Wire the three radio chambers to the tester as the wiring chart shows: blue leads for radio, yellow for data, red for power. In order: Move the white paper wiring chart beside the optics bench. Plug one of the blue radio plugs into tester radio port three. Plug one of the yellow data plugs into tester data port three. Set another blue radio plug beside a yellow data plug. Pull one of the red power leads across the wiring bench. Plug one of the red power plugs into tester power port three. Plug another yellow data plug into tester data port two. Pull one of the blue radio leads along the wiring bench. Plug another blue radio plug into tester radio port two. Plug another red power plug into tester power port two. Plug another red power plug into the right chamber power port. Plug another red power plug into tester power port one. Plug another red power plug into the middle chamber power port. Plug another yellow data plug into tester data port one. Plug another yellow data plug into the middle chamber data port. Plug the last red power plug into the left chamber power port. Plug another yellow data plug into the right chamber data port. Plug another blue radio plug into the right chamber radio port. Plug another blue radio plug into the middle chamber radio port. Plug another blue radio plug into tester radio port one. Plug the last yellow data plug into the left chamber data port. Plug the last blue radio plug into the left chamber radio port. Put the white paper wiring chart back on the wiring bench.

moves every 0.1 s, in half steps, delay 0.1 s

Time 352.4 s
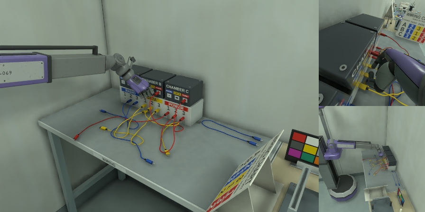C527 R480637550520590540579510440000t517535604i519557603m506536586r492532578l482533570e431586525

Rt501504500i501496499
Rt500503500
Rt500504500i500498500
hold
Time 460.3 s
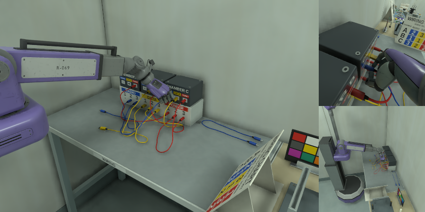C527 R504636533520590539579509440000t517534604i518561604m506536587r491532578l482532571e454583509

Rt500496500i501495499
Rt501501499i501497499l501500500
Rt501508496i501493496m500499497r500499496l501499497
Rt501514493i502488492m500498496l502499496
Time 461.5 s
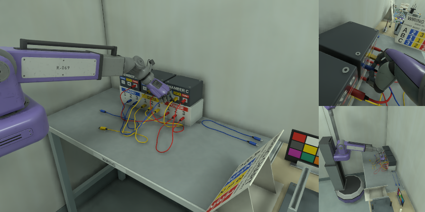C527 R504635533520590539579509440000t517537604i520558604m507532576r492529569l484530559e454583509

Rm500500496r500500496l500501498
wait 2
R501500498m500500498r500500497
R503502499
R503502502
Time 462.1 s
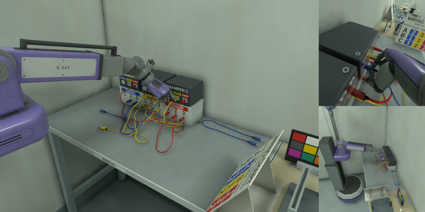C527 R504636533520590540579509440000t517537603i520558604m507532571r492529565l483531556e454583509

R504500505
R505500508
R506500509
R506502509500500500500
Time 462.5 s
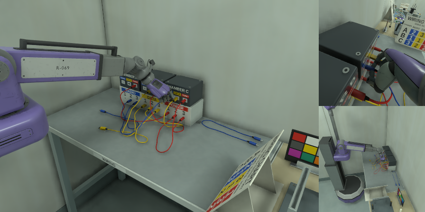C527 R504636533520590539579509440000t517537603i520558604m507532570r492529564l483531556e454584509

R506502509
hold
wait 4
R502502504t502507497i501492496r500500499
R500502500t501500500i500500501r500500501
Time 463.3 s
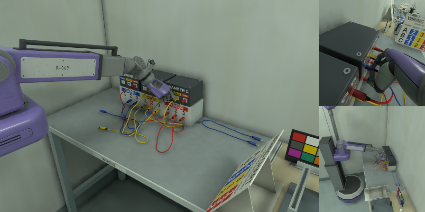C527 R504636533520590540579509439000t516537603i519558604m507532570r492529564l483531556e454584509

R498500499t500499500i500501500r499500500
R499498497r500500499
R499496497t499499500i500500499r500500499
R497490493t500498500
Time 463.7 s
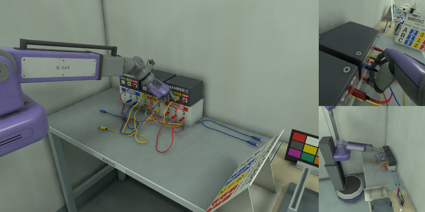C527 R504636533520590539579509440000t516536604i519561604m507532570r492528565l483531556e454583509

R492476486t500495500i500504501m500500501r500500501l500500501
R489460479500502500500t501497499i500502500m500501505r500500503l500500502
R487456475500510500500t500496500i499505501m500501508r500501504l499501504
R485460474499520502500t501496500i499504500m499502509r500501506l500500506
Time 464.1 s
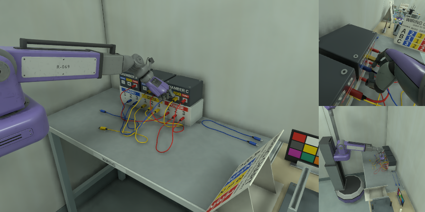C527 R503631530520590539579509439001t516532603i519563605m507533573r492528567l483531558e452578507

R480454468497534501500m499503509r499502508l500500509
R474446462496544502500m500503507r499502507l500501508
R475448465496542502500m500501505r500501503l500500505
R479462473499532502500m500501503r500501502l500501504
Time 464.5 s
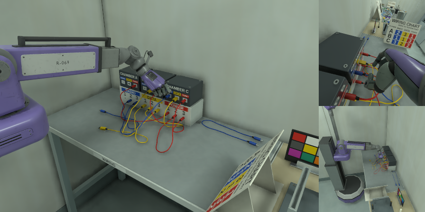C527 R498620523529591531560509421009t517528603i518567605m507536585r491531576l482532568e449570508

R489478484499518502500
Rm500501501r500500501
hold
hold
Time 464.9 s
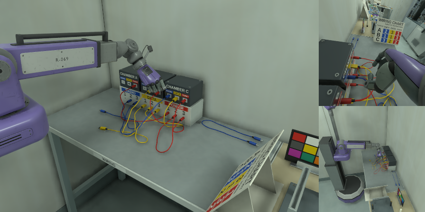C527 R497618521530591529553509416009t517528603i518567605m506536586r492531578l482532570e448568509

Rl500500501 B501498500
B502491500
B503481500
R503500495500500500500 B504470500
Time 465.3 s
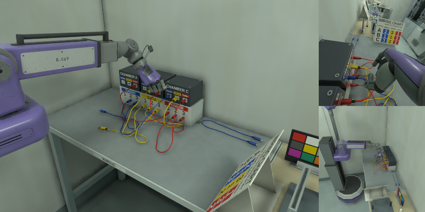C527 R498618520530591528554508416009t517528603i518567605m506536586r492531578l482532570e451568507

B505460499
B506452499
B507445500
B508439500
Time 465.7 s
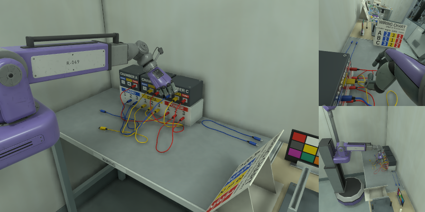C527 R513618509531591528553508416009t517528603i518567605m506536586r492531578l482532570e467568495

B509435499
R500498500 B510431499
B510429499
B509429499
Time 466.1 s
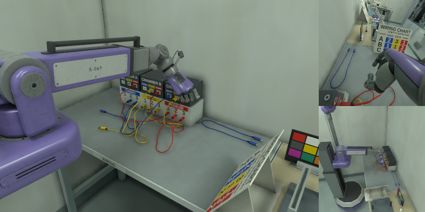C527 R535618492531591528553508416009t517528603i518567605m506536586r492531578l482532570e490568478

B509432500
B509436500
B508440499
B507447499
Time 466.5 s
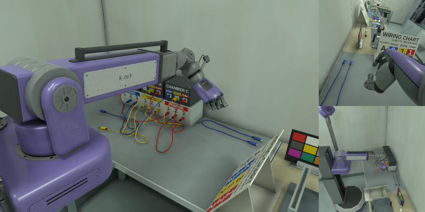C527 R558618475531591528553508416009t517528603i518567605m506536586r492531578l482532570e511568461

B506454500
B505464500
B503474500
B502484500
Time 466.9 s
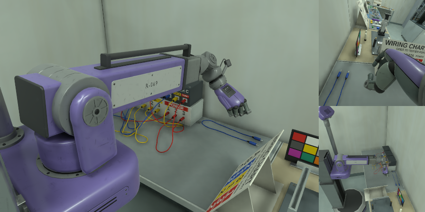C527 R573618463530591528553508416009t517528603i518567605m506536586r492531578l482532570e524568451

hold
hold
hold
hold
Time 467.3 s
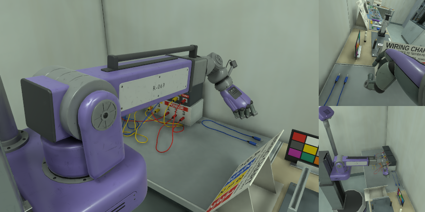C527 R574618462531591528553508416009t517528603i518567605m506536586r492531578l482532570e525568450

hold
R505514508500508500500
R511532521499516502500
R519556538499526502500
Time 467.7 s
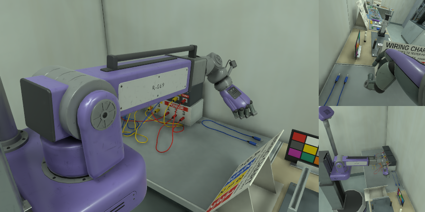C527 R574620463531591527551508414009t517528603i518567605m506536586r492531578l482532570e527570453

R524572548498534503500
R527582552498540503500
R528584553498540503500
R528584550498540503500
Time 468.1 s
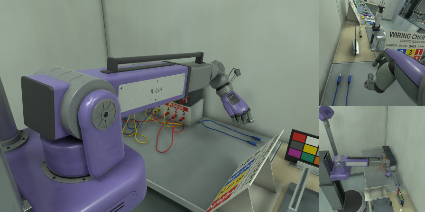C527 R579634472535592518529508405009t517528603i518567605m506536586r492531578l482532570e537583471

R527582547500540504500
R524574541501538503500
R522566533501534503500
R516550519501524503500
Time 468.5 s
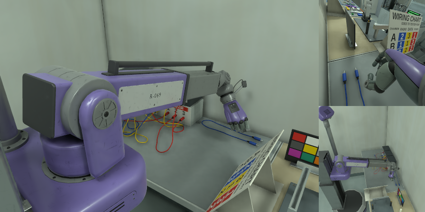C527 R585651481537593507501507400009t517528603i518567605m506536586r492531578l482532570e548597486

R511534509501518503500
R506518501
R504508500500506500500
hold
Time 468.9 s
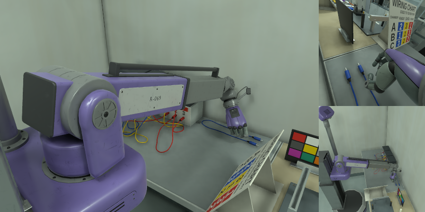C527 R586656483537593504493507401009t517528603i518567605m506536586r492531578l482532570e552601490

R501500498
hold
hold
R523516493501506498500
R545534488501510498500
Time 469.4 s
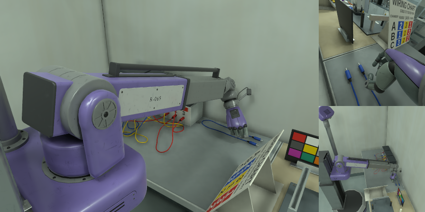C527 R587657483537593503492507401009t517528603i518567605m506536586r492531578l482532570e554602490

R547542489503510499500
R526536495
R509530496
R504526498t500501500i499499500
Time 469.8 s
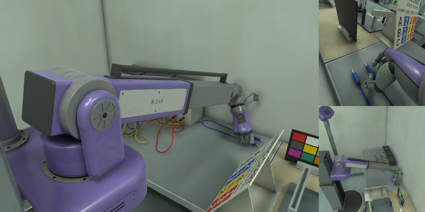C527 R594665481537593502486508401009t517528603i518567605m506536586r492531578l482532570e561609490

R501516498t500505501i500496500
R499508497
Rt500504500i500497501
Ri500497501
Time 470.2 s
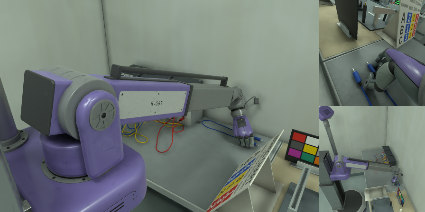C527 R594667481538593502486508401003t517532604i518564604m506536586r492531578l482532570e561611489

Rt500499500i500497501
Ri500501501
Rt501502498i500499500m500499499r500500498l500500499
Rt501505497i501496499m500498496r500499496l501499497
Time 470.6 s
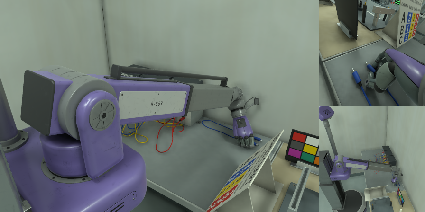C527 R594667481537593502486508401003t517532604i519562603m506536586r492531578l482532570e561611489

Rt501507497i501494498l502499496
Rt500505498m500498496r500499496l502499496
Rt500507498i500494498m500498496r500499496l502500496
Ri501494498m500499496r500499496l501499496
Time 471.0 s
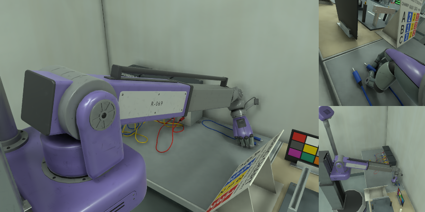C527 R594667481537593502486508401000t518535602i519559602m507534582r492530574l483531565e561611490

Rt501507498m500499496r500499496l501499496
Ri501493498m500499496r500499496l500499496
R500496500m500499496r500499496
R500488500t500506497i501493497m500499496r500499496
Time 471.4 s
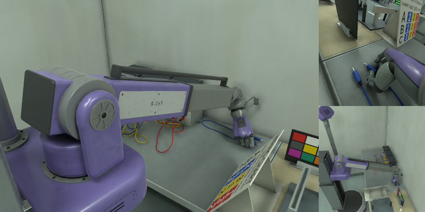C527 R594667481537593503486508401000t518536603i519559603m507532576r492529569l484530559e561611490

R497482501m500499496r500499496l500501499
R494474499t500503498i501495497m500500496r500500496
R492470498t500501499i500497498l500501499
R492466498m500501500l501501501
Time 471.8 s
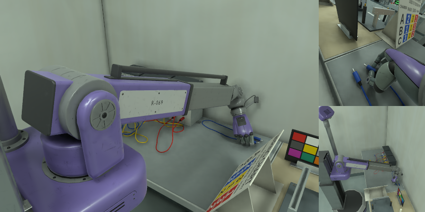C527 R594664481537593503486508401000t517536603i519560604m507532572r492528566l483530558e560608490

R494468499i501496498r500501499
R497474498m500500502l500500502
R499484497
hold
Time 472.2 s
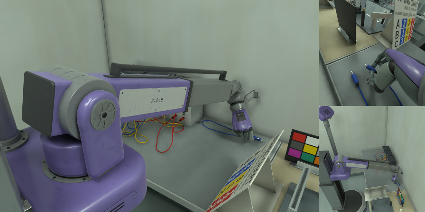C527 R593659481537593503486508401000t517536603i519560604m507532573r492529566l483531558e559603489

hold
hold
R490484496498494499500
R475468494498486499500
R449456492498480499500
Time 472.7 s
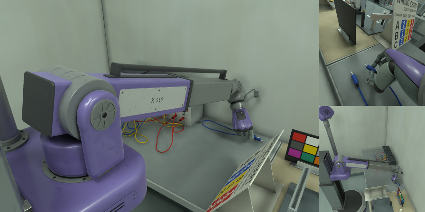C527 R591656481538593503490508401000t517536603i519560604m507532573r492529566l483531558e556601489

R425456489498476499500
R401460486497474501500
R388466483497474501500t501502499i501495497
R382474481497476501500i501494496m500500499r499500498l501500500
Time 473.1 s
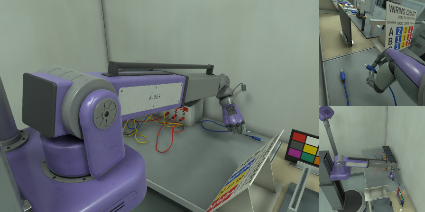C527 R574648479537593508507506400000t518536603i519560604m507532573r492529566l483531558e536594482

R382480481497478501500t501503498m500500498
R379484482497480501500t501505498i501493496r500500497l501500499
R377486483497480501500m500500498
R378488484499480502500t500506497i501493496
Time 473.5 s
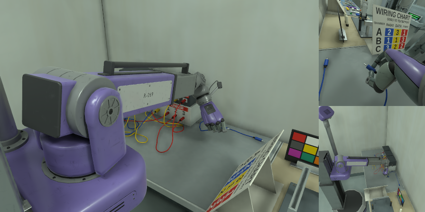C527 R553645477536593512520505402000t518536604i519559603m507532571r492529565l483531557e512591475

R378490484499480502500t501508497i502492496
R377490485500482500500t501508496
R377492485498482499500
R377494485497482501500
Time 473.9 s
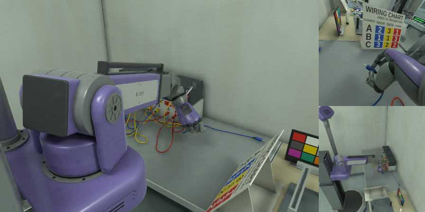C527 R527643474535592516534503406000t518536604i520558603m507532570r492529564l483531557e489589468

R378494484499482502500
R377494485499482502500
R377496485499482502500
R378496488499480502500
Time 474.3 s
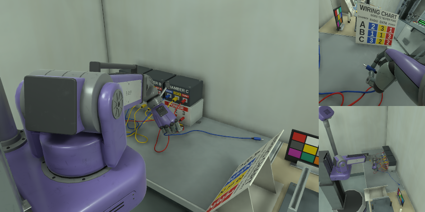C527 R506642472533592519544502410000t517536604i520558603m507532570r492529564l483531557e468588462

R380496489499480502500
R379496491499480502500
R379498491497480501500
R378496493499480502500
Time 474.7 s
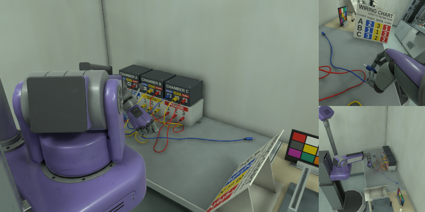C527 R482641470531592522556501417000t517536604i520558603m507532570r492529564l483531557e447587456

R378496495499480502500
R377496497499478502500
R377496502499476502500
R377494504499474502500
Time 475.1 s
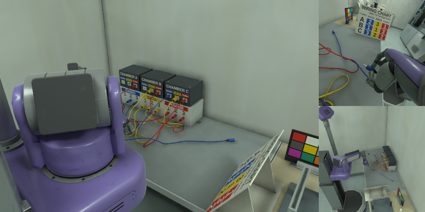C527 R458641470528592526567500426000t517536604i520558603m507532570r492529564l483531557e427587452

R384494509499474502500t502508495
R422496508499480502500
hold
hold
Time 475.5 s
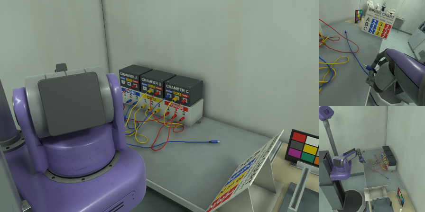C527 R440640471524593529578500437000t518536604i520558603m507532570r492529564l483531557e414586450

Rt502506497i499495498
Rt502503498i499497499
Rm500500502r499500500l501500502
hold
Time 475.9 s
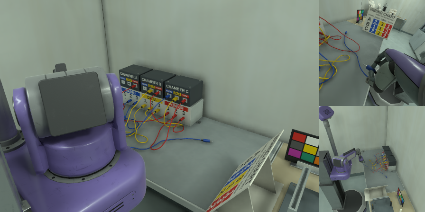C527 R440640471523593529578500437000t519536604i519559604m507532570r492529564l483531557e414586450

Rm500501503l501500503
R502500501
hold
Rt500504498r500501500
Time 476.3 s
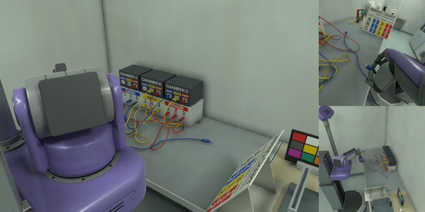C527 R440640472523593529578500437000t519536604i519559604m507533573r492529566l483531558e414586450

hold
hold
R463494515500488500500
R432488533500476500500
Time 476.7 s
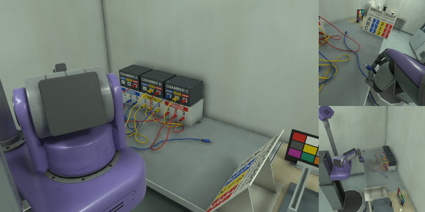C527 R439640472523593529578500437000t519536604i519559604m507533573r492530567l483531559e413586450

R440482564502474501500
R476478589502482504500r499500498
R511476608501488506500t500505497i501495497m500500499r499500497l501500500
R530474615501490506500t500506497i501494497m500500498l500500499
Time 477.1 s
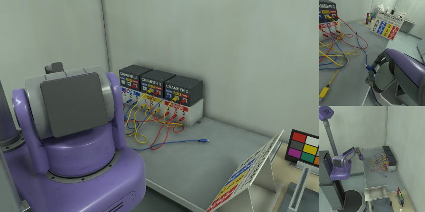C527 R430637485518593532586501449000t519536604i519559604m507533573r492530567l483531559e407583461

R544476616502492504500t500507496i501494496m500499497r500500497
R550476613504492505500t500508496i501493496
R554476614504492505500r500500498l501500499
R558478611502492504500t501509495
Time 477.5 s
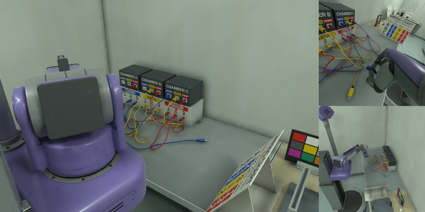C527 R439632510512593534589505455000t517536604i519557603m507532570r492529565l483530557e415580480

R561482611503494502500t502509495i501493496
R565488608503496502500
R569494606503496502500
R574502602503496502500
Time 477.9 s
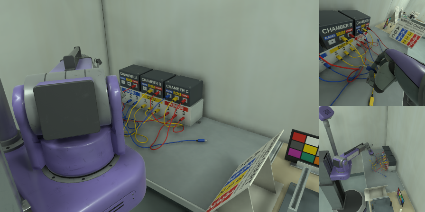C527 R449630529509593535590507457000t518537604i519557603m507532570r492529564l483530557e425578498

R570510588503498502500
R564518572502502501500
R548518551
R534514533503502499500
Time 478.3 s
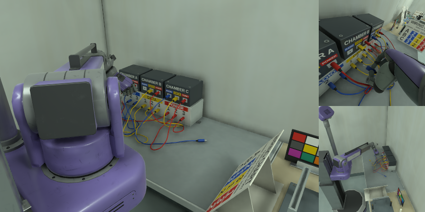C527 R461633545508593535590508458000t518537604i519557603m507532570r492529564l483530557e435580513

R520508517503502499500
R512504507t501507496i501496498
R505500503t501504497i500498499l501501501
Rm500501502l501501502
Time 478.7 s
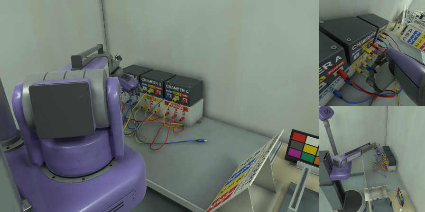C527 R465634549509593536590508457000t518537604i519557603m507532570r492529564l483530557e437582515

Rr499500500l501500503
R501498498m500500503r500500501
hold
hold
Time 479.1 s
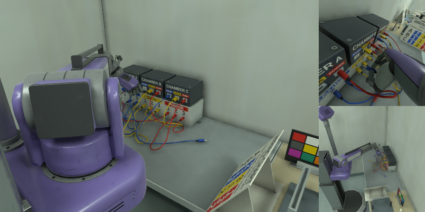C527 R465634549509593536590508457000t518537604i519558603m507532573r492529566l483530559e437582515

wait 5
R500496496
hold
hold
hold
R512498507499508502500
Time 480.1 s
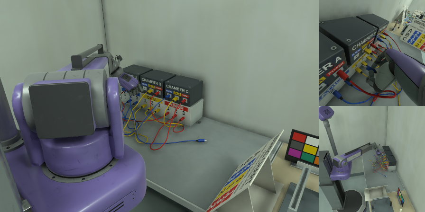C527 R465634549509593536590508457000t518537604i519558603m507532573r492529566l483530559e437582515

R523496516496518502500
R531496522495522504500
R530496521496522502500
R524496515
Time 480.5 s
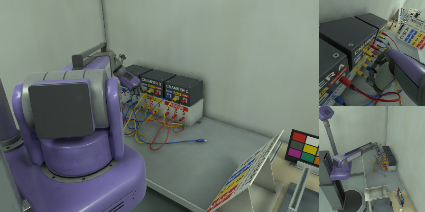C527 R470634552511594532583509445000t518537604i519558603m507532573r492529566l483530559e441581523

R513496510500506500500
R507498504
R505498503
R502498504
